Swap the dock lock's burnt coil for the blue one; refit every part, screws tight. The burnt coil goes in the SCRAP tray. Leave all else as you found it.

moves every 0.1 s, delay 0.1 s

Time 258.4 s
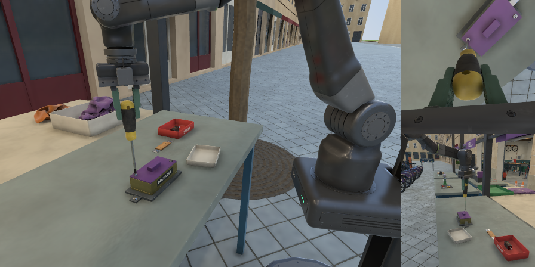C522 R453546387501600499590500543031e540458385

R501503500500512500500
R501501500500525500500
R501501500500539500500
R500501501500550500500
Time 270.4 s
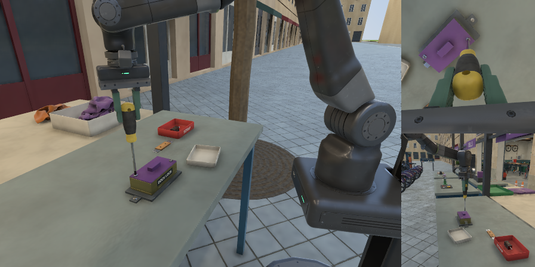C522 R452548388499600502409500459031e540458385

R502500501500552500500
R502500501500550500500
R502500501500532500500
hold
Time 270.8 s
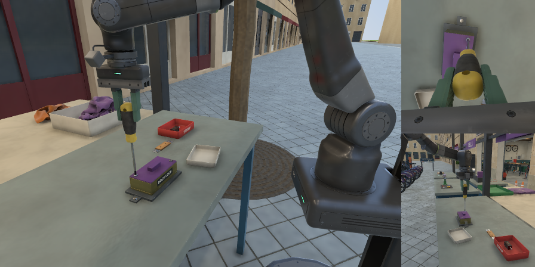C522 R453548388500600502404500527031e540459385

R501500500
hold
R501500500500502500500
R501499501500495500500
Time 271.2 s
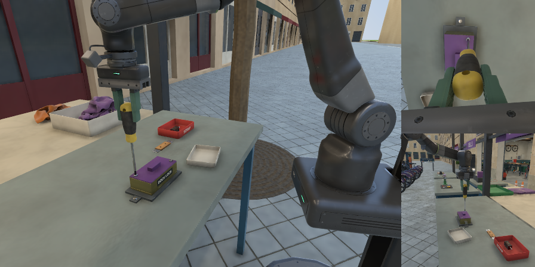C522 R453548388501600502405500530031e540459385

R501497501500489500500
R501493501500490500500
R501489499
R500488495499499501500
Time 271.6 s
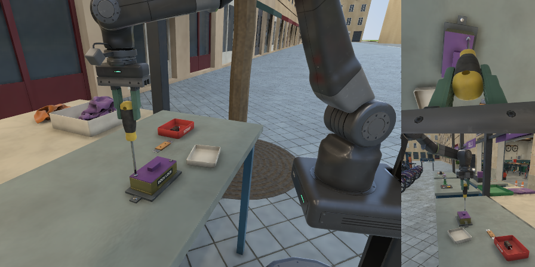C522 R453545388501600502402500519031e541458385

R499489490497500502500
R499492482493501503500
R498496476489502503500
R497500472486502504500
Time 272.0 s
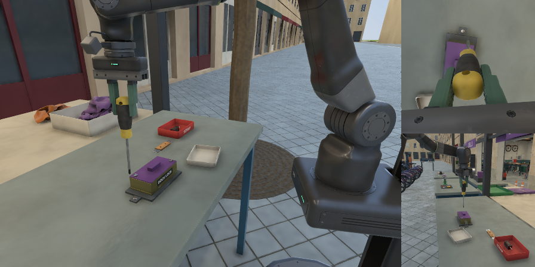C522 R452542381497600492402499520031e542457384

R496504470485502505500
R496508469485502505500
R496511469485502504500
R496513469484502504500
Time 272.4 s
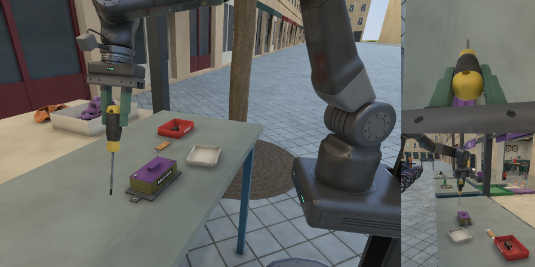C522 R449546367490595470403497524031e543457384

R496514468484502505500
R496516468484502505500
R496518467484502504500
R496521467484502504500
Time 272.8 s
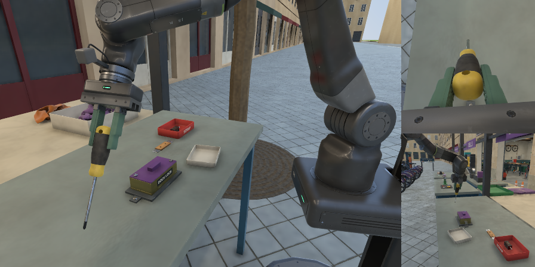C522 R447554352482584449404497528031e540459383

R496523466484502504500
R495525466484502504500
R494527465485502503500
R495529465486501503500
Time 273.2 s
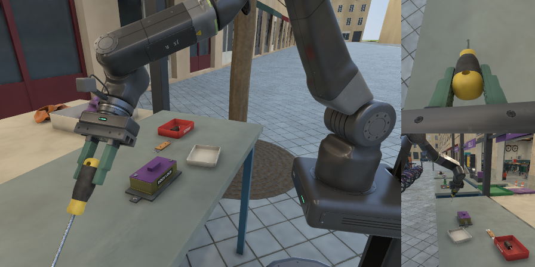C522 R444565337476569432405498531031e532465381

R495530467487501503500
R497528476490501502500
R499525486495500502500
R502523498498500501500
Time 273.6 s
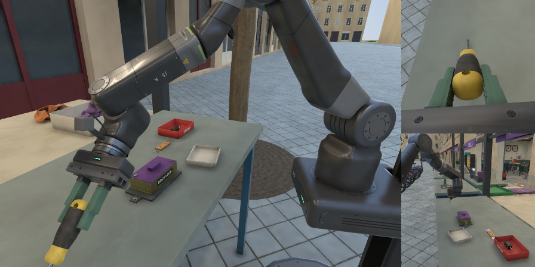C522 R442577326473558423405500533031e523474378

R504522508499500500500
R505526513
R505528512
R504527510
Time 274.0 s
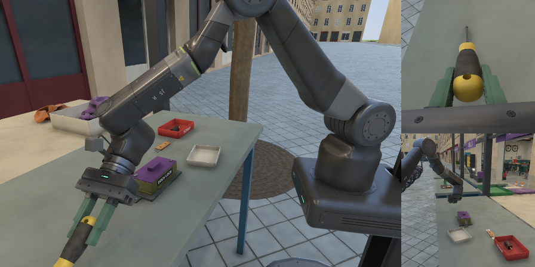C522 R443588330473557422405500533032e517480380

R504526508
R503521506
R502515504
R502508502
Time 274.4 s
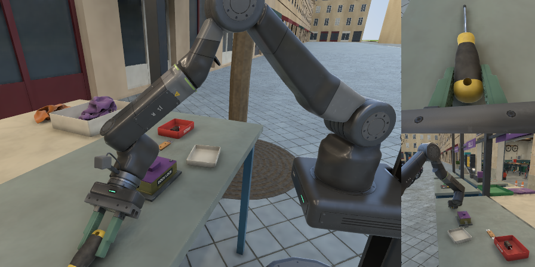C522 R444598332473557422405500533032e513486381

hold
hold
R501500501501500500524
hold
hold
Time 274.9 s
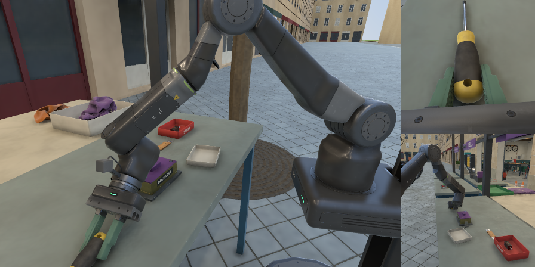C522 R444598332473557422406500533031e512486381

hold
hold
hold
hold
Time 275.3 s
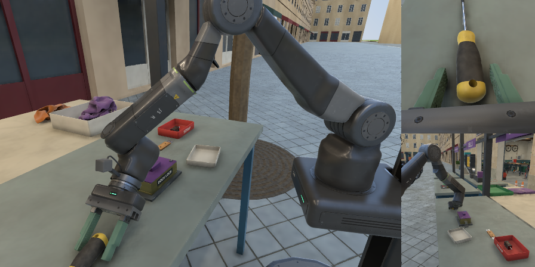C522 R444598333473557423406500533054e512486381

hold
R502487499
R502475499501499500540
R503467501504500499540
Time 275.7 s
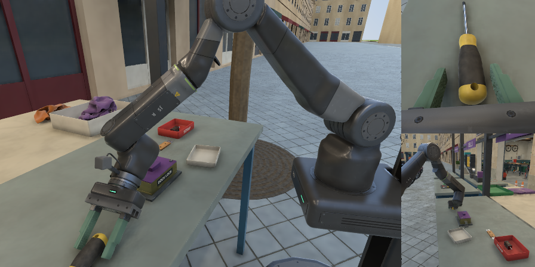C522 R444595332473558423405500533055e513484381

R505467503508500497540
R507470505514499495540
R508475507520500493521
R508479507522500493500
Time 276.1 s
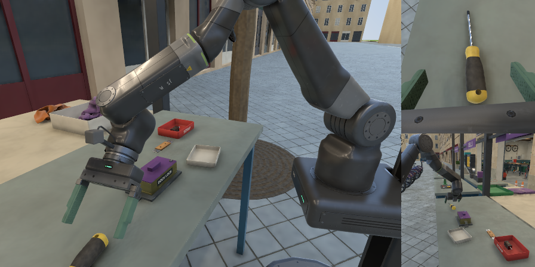C522 R446582334478571433405500532110e523473379

R509482508522500493500
R509486509523500492500
R509486509523500493500
R510487509523500493500
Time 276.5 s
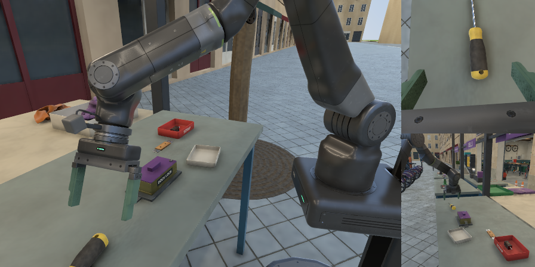C522 R450574338488593464405500532110e534466370

R511488510523500493500
R510490510522501493500
R511492510520501493500
R508495507513500496500
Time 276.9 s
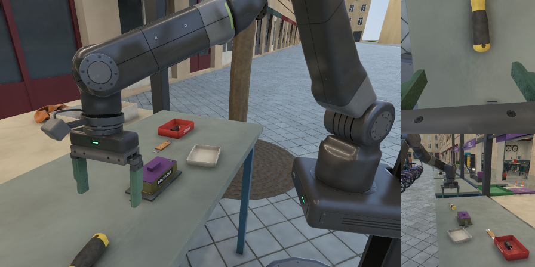C522 R455570342499600496406500533110e535467364

hold
R501499501
hold
hold
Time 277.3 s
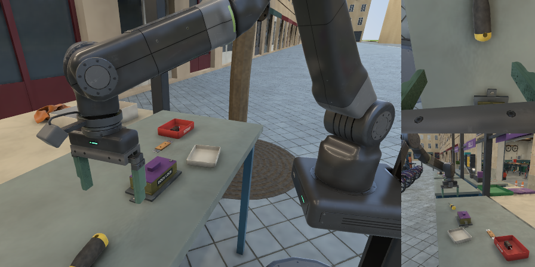C522 R455569342499600500405499532110e535468363

hold
hold
hold
hold
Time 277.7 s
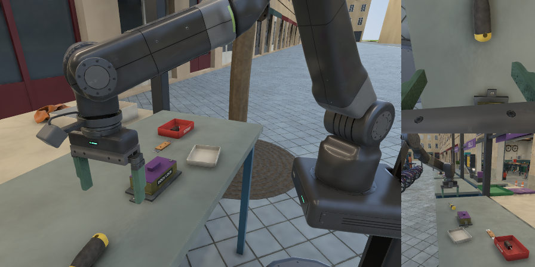C522 R455569342499600500405499532110e535468363

hold
hold
hold
hold
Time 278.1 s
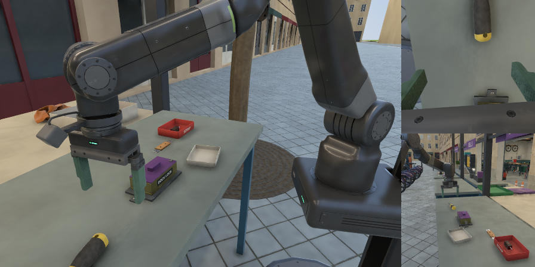C522 R455569342499600500405499532110e535468363

done
